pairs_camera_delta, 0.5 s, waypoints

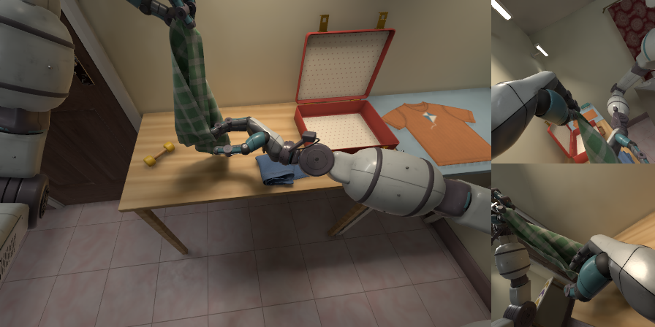R -70 -59 530, -97 23 -13, -26 -78 57, 40, tips 22 28 153, 30 88 155, 6 88 155. L -113 -265 371, 66 50 56, -75 42 52, 0, tips 21 -52 153, 32 -64 155, 5 -59 153. Base. Head -6 54. Camera 600, 0 -59 -81

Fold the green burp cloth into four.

R: position x=+0 y=+0 z=+0 rotation rx=+0.1 ry=-0.1 rz=-0.1 thumb thumb_x=+0 thumb_y=+0 thumb_z=+0 index index_x=+0 index_y=+0 index_z=+0 middle middle_x=+0 middle_y=+0 middle_z=+0 | L: position x=+0 y=+0 z=+0 thumb thumb_x=+6 thumb_y=-36 thumb_z=-17 index index_x=-4 index_y=+27 index_z=-13 middle middle_x=+1 middle_y=+7 middle_z=-4 | base forward=+0 left=+0 turn_left=+0.0
